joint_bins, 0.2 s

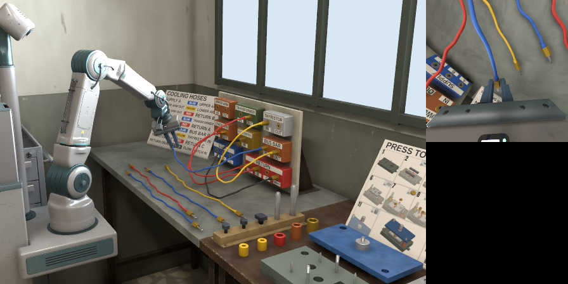R joints -27 13 -2 110 -6 33 -29, 546 212 115, 41 12 -90, -79 54 -29, 15. Torso joints 380. Base. Camera -266 -1459 611, 50 83 -25, 86 -51 0

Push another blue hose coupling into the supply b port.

107 132 111 122 94 134 182 0 128 128 128 128
